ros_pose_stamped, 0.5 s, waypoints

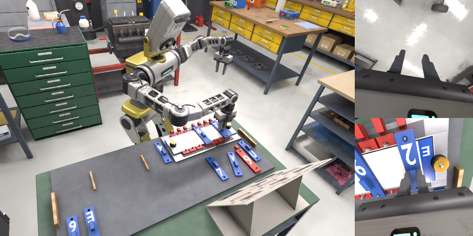R 480 9 65, 0 0 -100, 50 87 0, 15. L 275 399 184, 0 0 -100, -100 10 0, 40. Base. Camera 712 -917 860, -38 68 -63, 84 53 7
right_pose: {position: {x: 0.4799, y: 0.0090, z: 0.0652}, orientation: {x: -0.259, y: -0.966, z: 0.000, w: 0.002}}
right_gripper: {position: 0.0147}
left_pose: {position: {x: 0.2754, y: 0.3993, z: 0.1836}, orientation: {x: 0.672, y: -0.741, z: 0.001, w: 0.001}}
left_gripper: {position: 0.0403}
base: {forward: 0.0000, left: 0.0000, turn_left: 0.000}

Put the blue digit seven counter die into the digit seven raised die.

right_pose: {position: {x: 0.4815, y: 0.0045, z: 0.0865}, orientation: {x: -0.259, y: -0.966, z: 0.001, w: 0.002}}
right_gripper: {position: 0.0232}
left_pose: {position: {x: 0.2755, y: 0.3992, z: 0.1837}, orientation: {x: 0.672, y: -0.741, z: 0.000, w: 0.001}}
